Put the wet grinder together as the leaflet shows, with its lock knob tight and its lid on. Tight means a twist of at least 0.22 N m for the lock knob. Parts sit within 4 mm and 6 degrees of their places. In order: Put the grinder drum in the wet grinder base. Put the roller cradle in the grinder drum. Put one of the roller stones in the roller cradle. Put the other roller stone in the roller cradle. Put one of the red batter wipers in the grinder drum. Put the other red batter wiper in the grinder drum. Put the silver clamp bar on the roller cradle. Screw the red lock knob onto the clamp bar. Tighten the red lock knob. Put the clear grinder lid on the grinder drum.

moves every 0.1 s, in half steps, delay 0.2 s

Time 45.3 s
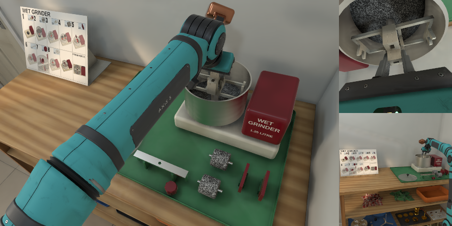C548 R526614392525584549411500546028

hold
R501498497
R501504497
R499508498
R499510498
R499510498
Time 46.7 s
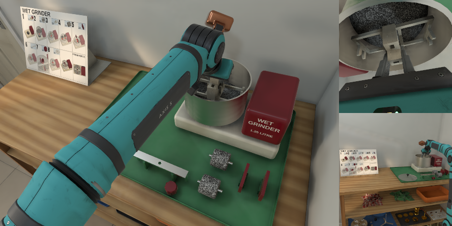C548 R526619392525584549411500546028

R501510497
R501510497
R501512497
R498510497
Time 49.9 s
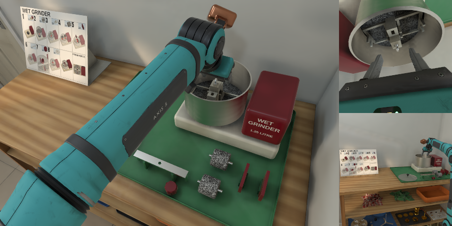C548 R525612385525584547415496553066

R476506382505560530500
R478514381505560530500
R478522384504562528500
R478534388506562527500
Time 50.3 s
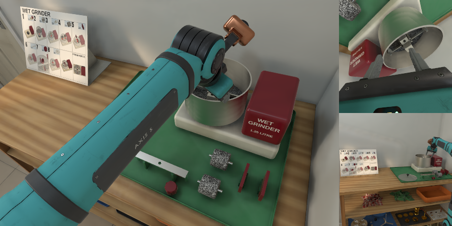C548 R521610365525587543438480576066

R477544391505562526500
R479556397505562526500
R481564400505562526500
R482570405505564526500
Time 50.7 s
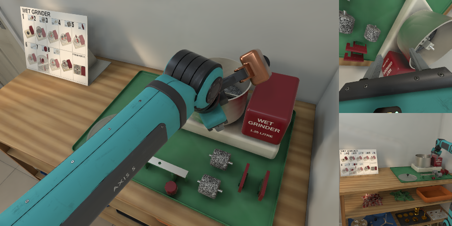C548 R518615347524589538472469591066

R481574408505564523500
R482574409504562521500
R483574414503558519500
R485570422503546515500
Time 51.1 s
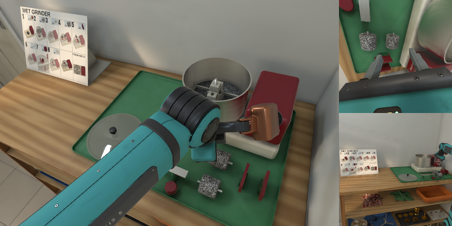C548 R515627331524592532511465593066

R487564435501532509500
R490552454500518504500
R494540473
R496524486
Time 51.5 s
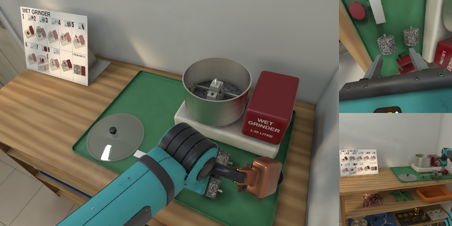C548 R513639318523593527540465585066

hold
hold
hold
hold
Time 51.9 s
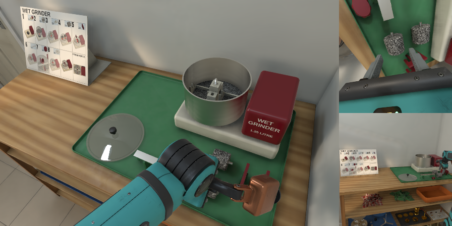C548 R512644315524594526544465583066

R506520506
R511544514
R516564518
R516566518
R513554513
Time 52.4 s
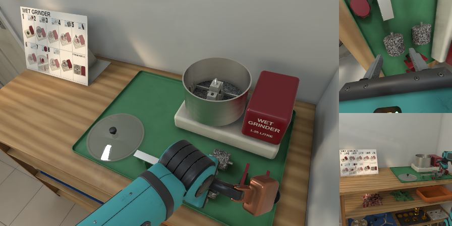C548 R513648316524594526543466583066

R508538509
R503522505
hold
hold
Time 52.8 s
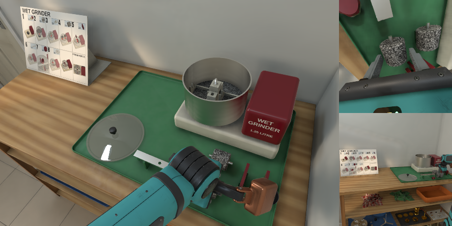C548 R516657319523594526543466583066

hold
R499498498500500500460
R499498498500500500460
R499498498500500500460
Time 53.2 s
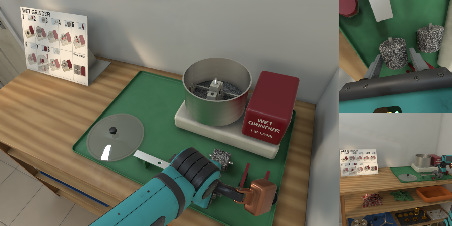C548 R516658319524594526543466583064

R499498498500500500490
R499498498500500500490
R499498498500500500490
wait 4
R500476504
R500454512
R500420529498500501500
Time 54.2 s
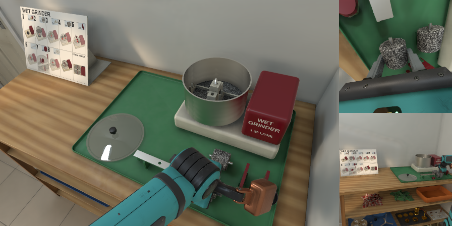C548 R516658319524594526543466583055

R497398547497500502500
R498384563493500504500
R499382572490500506500
R498382575488500508500
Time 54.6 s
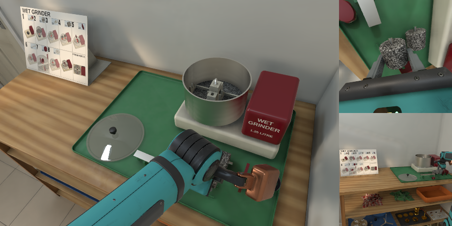C548 R516646324523594525544467584055

R496382576487498506500
R496382576487500506500
R498384578487500506500
R499390584488500508500
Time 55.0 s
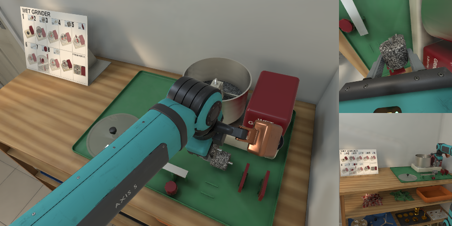C548 R516627336520596518544475586055

R500398593488500508500
R499414605488500508500
R498430615488500508500
R499456624488500508500
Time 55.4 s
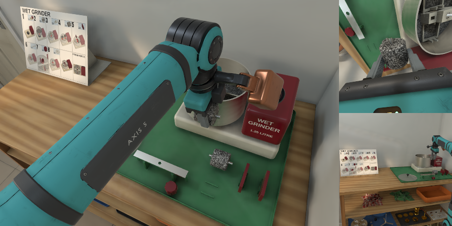C548 R516610350516598511545483587055

R499476629488500508500
R499502631488500508500
R499520629488500508500
R498544615490500506500
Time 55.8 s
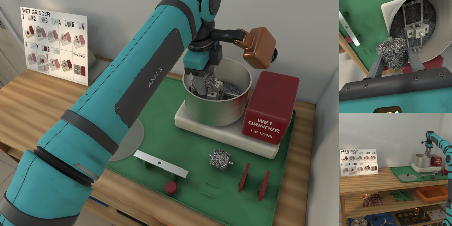C548 R516603371512599504546491588055

R499562598492500505500
R500568574493498504500
R500564552
R501552531
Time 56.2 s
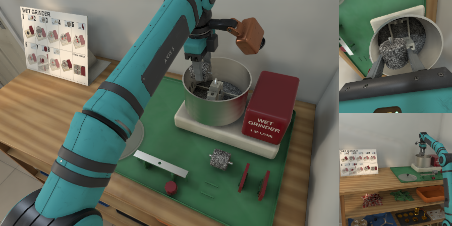C548 R515612391508600497546499589055

R498538516500500500500
R499520506
hold
hold
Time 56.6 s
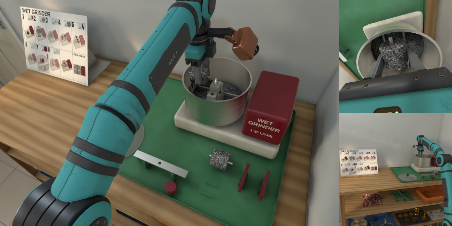C548 R515620396508600496546500589055

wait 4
R501494494
hold
hold
R501516494
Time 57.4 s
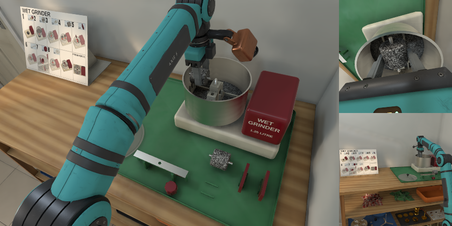C548 R515621396508600496546500589055

R501536494
R501548494
R500546496
R500536496
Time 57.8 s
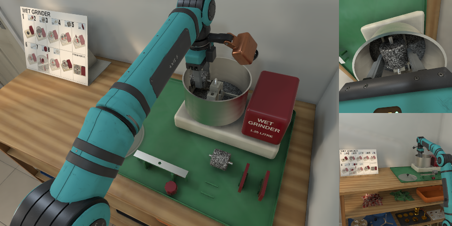C548 R516625396508600496546500589055

R500530496
R501524497
R501520497
R499518498
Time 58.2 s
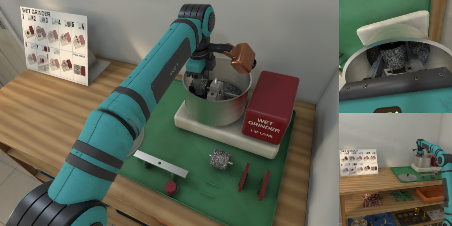C548 R516631395508600496546500589055

R499516498
R498510497
hold
R501498497
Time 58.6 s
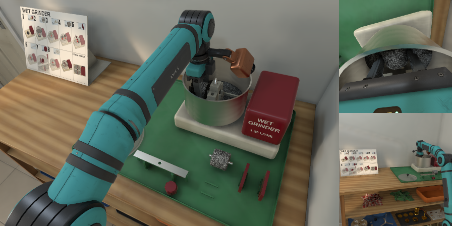C548 R516636395508600496546500589055

hold
hold
R501496497
R501498497500500500511
hold
